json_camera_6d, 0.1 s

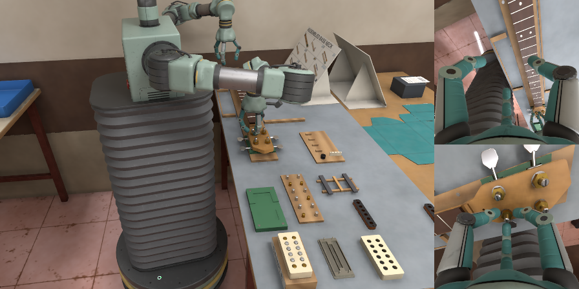R 139 -58 1271, 2 84 54, -67 42 -61, 27, tips 0 -21 146, 18 11 146, -18 11 146. L 43 -414 1590, 3 84 54, 96 -17 21, 81, tips 0 49 147, 42 -24 146, -42 -25 147. Base. Camera 709, -2 -84 -55
{"right": {"position": [0.139, -0.058, 1.271], "rotation": [0.739, 0.351, -0.575, -0.673, 0.416, -0.612], "gripper": 0.027, "thumb": [0.000, -0.021, 0.146], "index": [0.018, 0.011, 0.146], "middle": [-0.018, 0.011, 0.146]}, "left": {"position": [0.043, -0.414, 1.590], "rotation": [-0.273, -0.517, 0.811, 0.961, -0.175, 0.213], "gripper": 0.081, "thumb": [0.000, 0.049, 0.147], "index": [0.042, -0.024, 0.146], "middle": [-0.042, -0.025, 0.147]}, "base": [0.000, 0.000, 0.000]}

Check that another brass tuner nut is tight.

{"right": {"position": [0.140, -0.058, 1.271], "rotation": [0.806, 0.305, -0.508, -0.592, 0.457, -0.664], "gripper": 0.028, "thumb": [0.000, -0.022, 0.146], "index": [0.019, 0.011, 0.147], "middle": [-0.019, 0.011, 0.147]}, "left": {"position": [0.043, -0.414, 1.590], "rotation": [-0.271, -0.518, 0.811, 0.962, -0.174, 0.210], "gripper": 0.082, "thumb": [0.000, 0.049, 0.147], "index": [0.041, -0.025, 0.146], "middle": [-0.042, -0.025, 0.147]}, "base": [0.000, 0.000, 0.000]}
